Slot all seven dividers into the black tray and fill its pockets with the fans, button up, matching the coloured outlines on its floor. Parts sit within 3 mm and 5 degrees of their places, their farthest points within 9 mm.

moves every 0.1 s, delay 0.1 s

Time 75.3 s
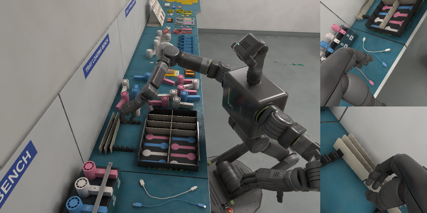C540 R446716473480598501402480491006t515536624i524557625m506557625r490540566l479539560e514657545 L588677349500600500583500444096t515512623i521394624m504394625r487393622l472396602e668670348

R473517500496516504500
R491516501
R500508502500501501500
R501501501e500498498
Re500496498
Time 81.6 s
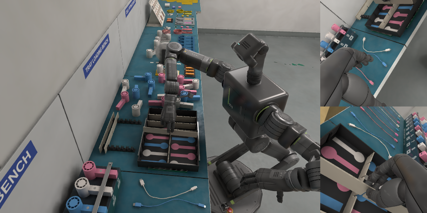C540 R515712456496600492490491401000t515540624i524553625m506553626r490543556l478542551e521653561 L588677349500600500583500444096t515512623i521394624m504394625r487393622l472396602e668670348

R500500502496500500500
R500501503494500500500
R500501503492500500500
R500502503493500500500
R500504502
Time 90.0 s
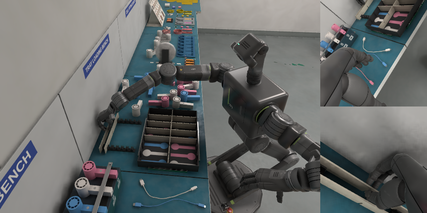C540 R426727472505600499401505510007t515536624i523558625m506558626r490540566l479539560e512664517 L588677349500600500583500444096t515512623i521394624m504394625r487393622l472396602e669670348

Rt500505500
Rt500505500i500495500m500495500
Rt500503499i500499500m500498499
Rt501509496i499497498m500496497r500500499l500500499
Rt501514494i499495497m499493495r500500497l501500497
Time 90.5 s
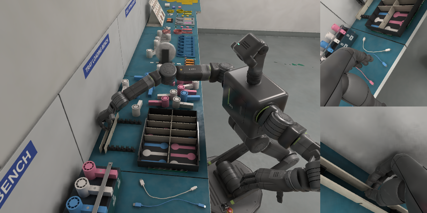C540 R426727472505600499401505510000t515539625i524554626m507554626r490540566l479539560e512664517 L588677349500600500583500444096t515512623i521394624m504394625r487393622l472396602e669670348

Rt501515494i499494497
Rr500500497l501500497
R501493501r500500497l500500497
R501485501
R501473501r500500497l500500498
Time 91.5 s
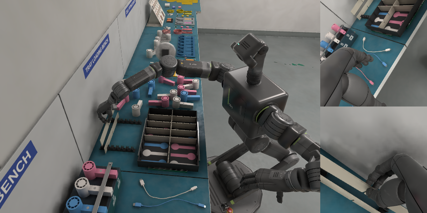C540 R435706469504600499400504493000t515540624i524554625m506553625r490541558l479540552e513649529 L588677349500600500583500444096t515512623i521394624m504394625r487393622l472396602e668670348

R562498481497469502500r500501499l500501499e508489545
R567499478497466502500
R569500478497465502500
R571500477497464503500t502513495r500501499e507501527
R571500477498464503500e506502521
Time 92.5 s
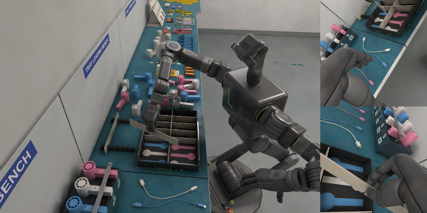C540 R503706447496600493470492405000t515541624i523554625m506553625r490542556l478541551e518648551 L588676349500600500583500444096t515512623i521394624m504394625r487393622l472396602e668671348

R542513486499478502500e495506489
R522517493499489501500
R507516498500496500500
hold
hold
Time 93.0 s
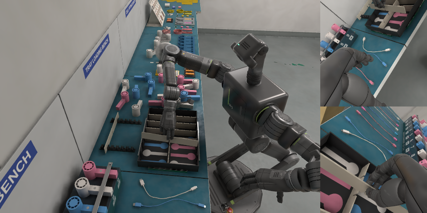C540 R514712443495600492491491401000t515541624i523554625m506553625r490542556l478541551e516651548 L588677349500600500583500444096t515512623i521394624m504394625r487393622l472396602e668671347

hold
R500500500501498498500
R500501500503496497500
R500502500
R500502500
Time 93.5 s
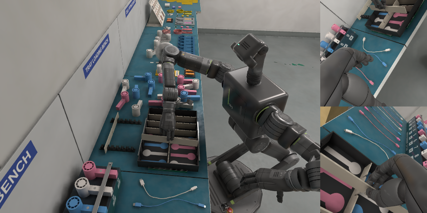C540 R514713443498600494494494400000t515541624i523554625m506553625r490542556l478541551e516651546 L588677349500600500583500444096t515512623i521394624m504394625r487393622l472396602e668671347

R500503501
R500504501
R501506501t501512496i498493497m500493497
R501507501500500501500
R502505501
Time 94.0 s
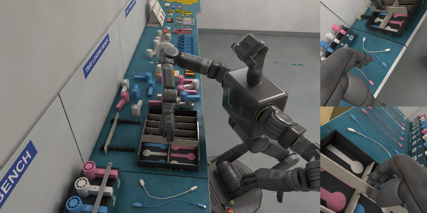C540 R514716442498600495494494400000t515540624i523554625m507553625r490542556l478541551e515653546 L588677349500600500583500444096t515512623i521394624m504394625r487393622l472396602e668671347

R503502501500500500500
R502502501500500498500
R500503501500500497500
R499504501499500496500
R499504501499500496500
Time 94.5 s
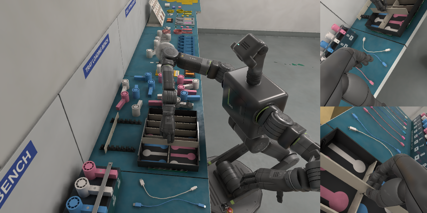C540 R514718442501600494494494400000t515540624i523553625m507553625r490542556l478541551e515654546 L588677349500600500583500444096t515512623i521394624m504394625r487393622l472396602e668671347

hold
hold
hold
R499502501500500499500
R498504501500500498500e500499499
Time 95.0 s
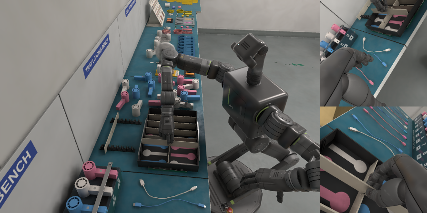C540 R514719442504600494494494400000t515540624i523553625m507553625r490542556l478541551e515656546 L588677349500600500583500444096t515512623i521394624m504394625r487393622l472396602e668671347

R499510501e499503497
R500514501
R501513501
R500505501
hold
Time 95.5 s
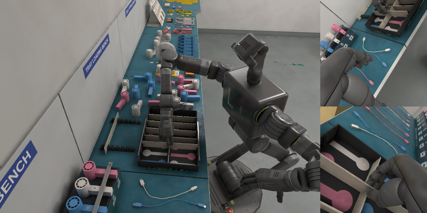C540 R514723442505600494494494400000t515540624i523553625m507553625r490542556l478541551e514657545 L588677349500600500583500444096t515512623i521394624m504394625r487393622l472396602e668670348

hold
Rt501507498i500497499m499497499
R500499501t501500500i500499500m500499500
R500497501t500499500i500501500m500501500
R500494500t500498500i499502500m500502500
R500488500t500498500i500502500m500502500
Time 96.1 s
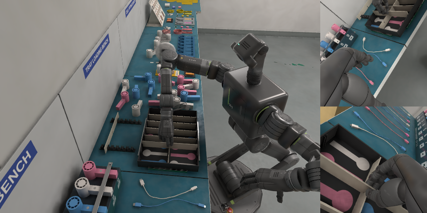C540 R514722442505600494494495400002t515538624i523555625m507554626r490542556l478541551e514657545 L588677349500600500583500444096t515512623i521394624m504394625r487393622l472396602e668670348

R500483501501500500500t500498500i500503500m500503500
R501487506506502502500t500496500i500504500m500506500r500500503l500500502
R501494510511504504500i501503500r500499504l500499503
R501501508510503504500i501503500r500497504l501498506
R500504504r500498505
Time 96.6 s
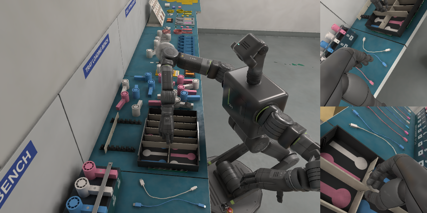C540 R514718445501600504490504401011t515534624i523559625m507560626r490542559l478541553e515651543 L588676349500600500583500444096t515512623i521394624m504394625r487393622l472396602e668670348

R500509502r500499505l500500503e499501496
R500511501l500500502e499502497
R500513501r500500502l500500502
R500514501i500501501r500500502
R500514501m499500500
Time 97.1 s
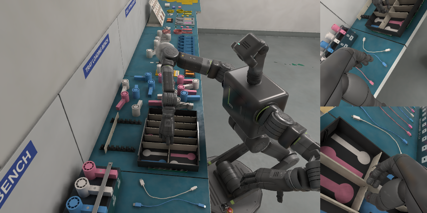C540 R514723445501600506490506401012t515533624i524560625m507560625r490540565l478539559e514652542 L588676349500600500583500444096t515512623i521394624m504394625r487393622l472396602e669670348

R500512501
hold
Ri501504502m500502501
Ri501506502
R500510504m501503501
Ri501507502
R500506504t500502500i501503501m500501501
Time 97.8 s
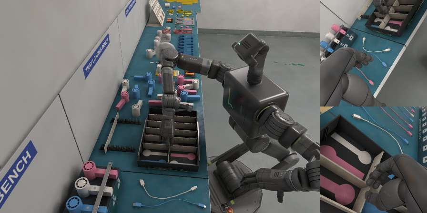C540 R514724445500600504490504401010t515533624i523557624m506559625r490540566l478539559e514653542 L589677349500600500583500444096t515512623i521394624m504394625r487393622l472396602e669670348

R500498503t500507498i500500501m500498499r500500499
R494488505501503500500t501511496i500497499m500495498r500500497l501500497
R484475507500509501500t501513496i499493498m500494498e505483508
R468472512499518502500t501509497r500500497
R452484517499527503500t499492503i501503501m500502502r500500502l500500503
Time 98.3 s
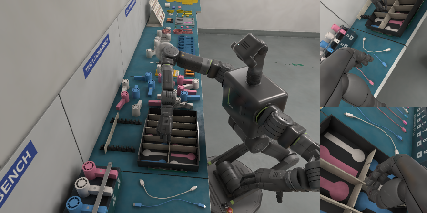C540 R508717447500600505478505403000t516545621i523554624m506555623r490540563l479539556e516648545 L588677349500600500583500444096t515512623i521394624m504394625r487393622l472396602e668671347

R441496521499533504500t500493503i500502501m500502502l500500503
R436500522499535504500t499492503i500503501m500503502r500500502l500500502e502497504
R436499522498536504500r500500501l500500501e500498498
R436499522498536504500e498501494
R437500522497536504500e496504490
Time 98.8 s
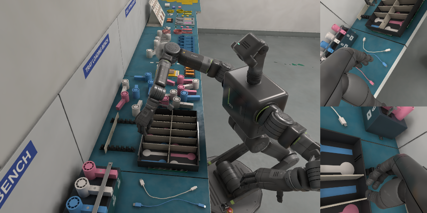C540 R476716458497600504426500433007t515536624i523558625m506558625r490540566l479539560e517648547 L588677349500600500583500444096t515512623i521394624m504394625r487393622l472396602e668670348

R436499521497535504500e495504485
R437500522497535504500e494506481
R436500522497536504500e493507474
R439502521497535504500
R445507519497532503500
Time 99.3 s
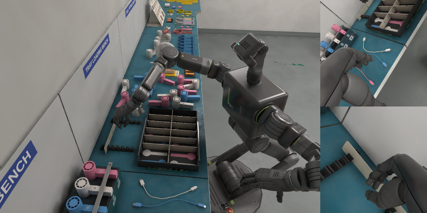C540 R444716468493600501401493488007t515536625i523558625m506558625r490540566l479539560e514651537 L588676349500600500583500444096t515512623i521394624m504394625r487393622l472396602e668670348

R459512514497523502500
R479516508499512501500
R494514502500504501500
R500507501
hold
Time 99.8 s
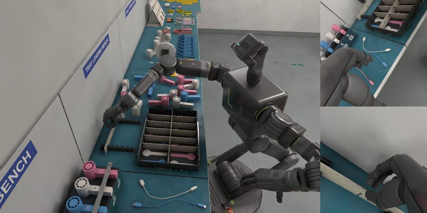C540 R433722472491600501401491510007t515536625i523558625m506558625r490540566l479539560e512657529 L588677349500600500583500444096t515512623i521394624m504394625r487393622l472396602e668670348

hold
hold
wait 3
R501499500
hold
hold
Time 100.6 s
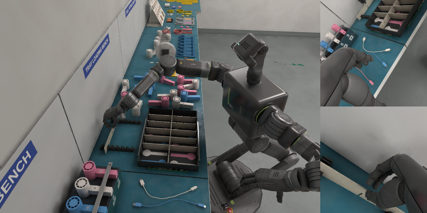C540 R433722472491600501401491510007t515536625i523558625m506558625r490540566l479539560e512657529 L588677349500600500583500444096t515512623i521394624m504394625r487393622l472396602e668670348

hold
R501504502
R501509502
R501512502
R500511501
R500506501
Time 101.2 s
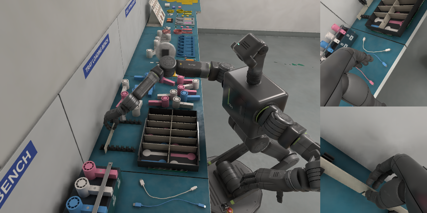C540 R433727472491600501401491510007t515536625i523558625m506558625r490540566l479539560e512660528 L588677349500600500583500444096t515512623i521394624m504394625r487393622l472396602e668670348

hold
R501499502
hold
hold
hold
Rt500504500i500498500m500497500
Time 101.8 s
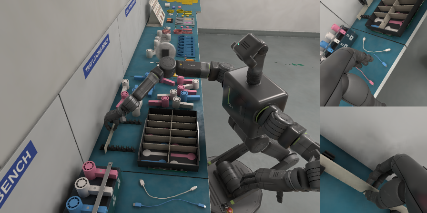C540 R433727472491600501401491510007t515536625i523558625m506558625r490540566l479539560e512660528 L588677349500600500583500444096t515512623i521394624m504394625r487393622l472396602e668670348

Rt500506500i500496500m500495500
Ri500496500m500494500
Ri500495500m500497500
Rt501503499i500499500m500498499
Rt501509497i499498499m500496498r500501499l500500499
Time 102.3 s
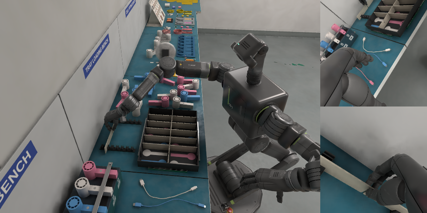C540 R433727472491600501401491510000t515539625i524554626m506554626r490540566l479539560e512660528 L588677349500600500583500444096t515512623i521394624m504394625r487393622l472396602e668670348

Rt502515494i499495497m499494496r500500497l500500497
Rt502517494i499493497m499492496l501500497
R500498501t501515494r500500497e500496498
R500492501r500500497l501501498
R500483501r500500497l500500498
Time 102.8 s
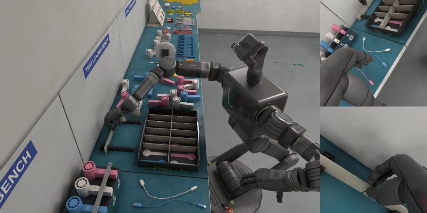C540 R433726472491600501401491510000t515541624i524554625m506554626r490540562l479540556e512659528 L588677349500600500583500444096t515512623i521394624m504394625r487393622l472396602e668671348

R501470501r500500497l500500498
R503461500500499500500r500500497l500500498
R514457494500493500500e505476511
R528462486500485499500r500501498l500501498e507475518
R544477477500475499500e507482524
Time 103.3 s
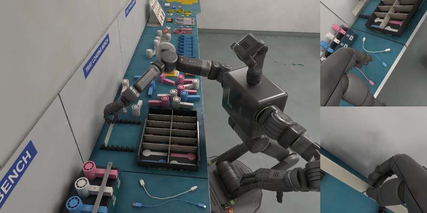C540 R441708468491600500400491496000t515541624i524554625m506554626r491540558l479540553e514649533 L588677349500600500583500444096t515512623i521394624m504394625r487393622l472396602e668670348

R555491471501469499500e506490524
R560498469501466499500r499501499l500501498e505495521
R561499467500465499500e504497516
R561499467500465499500e503498511
R561500468500465500500r500501499e502497505
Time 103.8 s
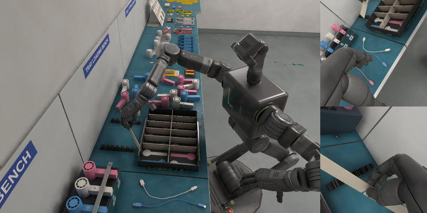C540 R467707453493600497416492446000t515541624i524554625m506554626r490541557l478542551e516646542 L588677349500600500583500444096t515512623i521394624m504394625r487393622l472396602e668670348

R561500467500465500500
R561499467500465500500
R561500467500465500500
R561500467499465500500
R557503470499468500500e496503482
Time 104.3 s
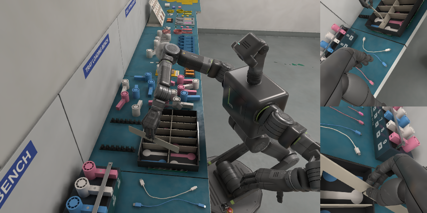C540 R498707436494600494463492407000t515541624i524554625m506554626r490542556l478542551e515646539 L588677349500600500583500444096t515512623i521394624m504394625r487393622l472396602e669670348

R550506474499472501500
R532512483499481501500
R515516492
R503511499500498499500
hold
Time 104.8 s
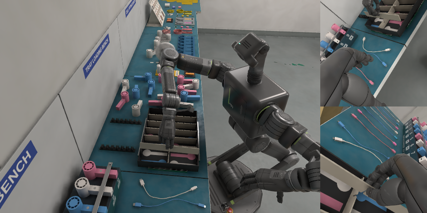C540 R513713428496600492490491401000t515541624i524554625m506554626r490542556l478542551e513650533 L588677349500600500583500444096t515512623i521394624m504394625r487393622l472396602e669670348

hold
R500499501
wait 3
R499499502
hold
hold
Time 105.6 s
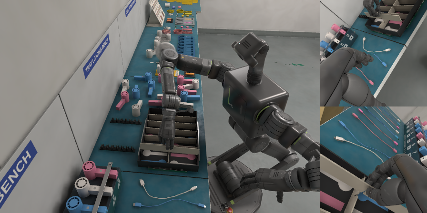C540 R513713428496600492490491401000t515541624i524554625m506554626r490542556l478542551e513650533 L588677349500600500583500444096t515512623i521394624m504394625r487393622l472396602e669670348

hold
R500501501500500501500
R500502501500499502500
R500504501
R500504501
R501506501t502514495i498492497m500492496r500501500
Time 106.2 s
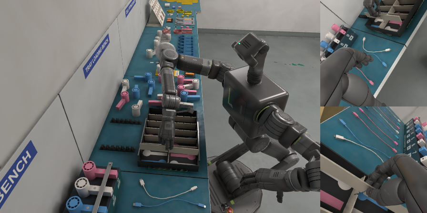C540 R512714428494599492491491401000t515541624i524554625m506554626r490542556l478542551e513651533 L588677349500600500583500444096t515512623i521394624m504394625r487393622l472396602e669670348

R501507501500500501500
R502506501
R503503501500501500500
R502502501500500498500
R500503501500500497500
